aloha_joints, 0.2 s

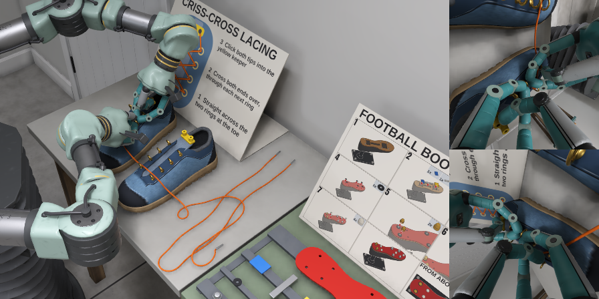R joints 91 26 -93 123 -154 61 78, 502 87 102, 50 65 -57, -71 -7 -70, 8, tips 0 25 113, 5 2 144, -6 3 144. L joints 104 13 -112 51 -91 133 -145, 520 104 107, -53 -15 -84, -54 -70 47, 10, tips 0 -28 101, 6 -1 144, -5 -1 144. Torso joints 202. Base. Camera 460 -954 1000, 18 69 -70, 97 -26 0
[1.814, 0.232, -1.956, 0.898, -1.581, 2.320, -2.532, 0.07, 0.000, -0.028, 0.101, 0.006, -0.001, 0.144, -0.005, -0.001, 0.144, 1.592, 0.446, -1.628, 2.139, -2.692, 1.060, 1.356, 0.06, 0.000, 0.025, 0.113, 0.005, 0.002, 0.144, -0.006, 0.003, 0.144, 0.202, 0.000, 0.000, 0.000]

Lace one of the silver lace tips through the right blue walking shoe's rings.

[1.813, 0.232, -1.952, 0.903, -1.578, 2.318, -2.526, 0.15, 0.000, -0.028, 0.101, -0.014, -0.002, 0.133, 0.014, 0.000, 0.133, 1.591, 0.447, -1.628, 2.139, -2.692, 1.060, 1.356, 0.10, 0.000, 0.024, 0.113, -0.011, 0.001, 0.134, 0.010, 0.000, 0.135, 0.202, 0.000, 0.000, 0.000]
